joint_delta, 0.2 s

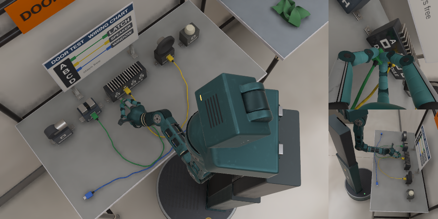R joints 49 -11 100 46 -58 19, 421 -269 66, 67 -63 -38, -45 -76 47, 8, tips 0 -19 151, 0 0 149, -16 9 151. Torso joints 811. Base. Camera 168 225 1445, 5 -33 -94, -99 -11 -1

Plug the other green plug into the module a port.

R501503494502499498497t499520489i486493490m524482482 B500500500
